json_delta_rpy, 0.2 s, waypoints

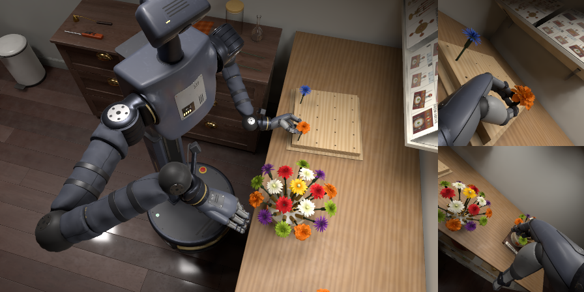R 442 -220 1238, 0 -1 -100, 87 49 0, 96, tips 15 -12 123, 21 106 124, 4 106 125, -13 107 122, -28 104 102. L 371 379 909, 99 5 -15, 5 -100 -5, 6, tips 15 -37 124, 23 -59 125, 6 -58 125, -9 -41 59, -21 -40 53. Base. Camera 649 -461 2076, -36 40 -84, 76 66 -1

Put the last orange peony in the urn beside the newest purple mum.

{"right": {"position": {"x": 0.0, "y": 0.1, "z": 0.0}, "thumb": {"thumb_x": 0.0, "thumb_y": 0.1, "thumb_z": 0.0}}, "left": {"position": {"x": 0.1, "y": 0.0, "z": 24.9}, "grip": 0.00, "thumb": {"thumb_x": 0.9, "thumb_y": -10.1, "thumb_z": -3.1}, "index": {"index_x": -0.8, "index_y": 5.0, "index_z": -1.6}, "middle": {"middle_x": -0.3, "middle_y": 5.2, "middle_z": -2.3}, "ring": {"ring_x": -0.1, "ring_y": -0.1, "ring_z": -1.5}, "little": {"little_x": 0.4, "little_y": 0.3, "little_z": -0.2}}}
